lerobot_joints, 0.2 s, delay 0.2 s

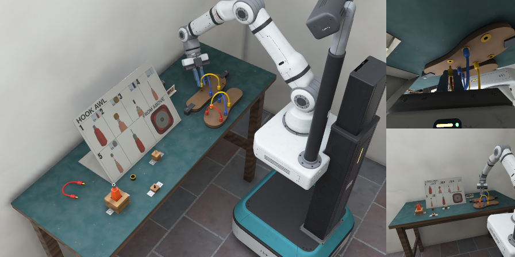R joints -7 42 93 19 80 -158, 512 126 63, -57 25 -78, -41 -91 1, 11. Torso joints 430. Base. Camera -571 1290 1486, 48 -49 -73, -73 -69 -2
{"j1.pos": -6.9, "j2.pos": 41.7, "j3.pos": 93.2, "j4.pos": 18.9, "j5.pos": 79.9, "j6.pos": -157.9, "grip.pos": 10, "t1.pos": 429.7, "forward.pos": 0.0, "left.pos": 0.0, "turn_left.pos": 0.0}

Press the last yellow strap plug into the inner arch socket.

{"j1.pos": -6.9, "j2.pos": 43.1, "j3.pos": 93.3, "j4.pos": 18.8, "j5.pos": 78.7, "j6.pos": -158.6, "grip.pos": 0, "t1.pos": 429.7, "forward.pos": 0.0, "left.pos": 0.0, "turn_left.pos": 0.0}
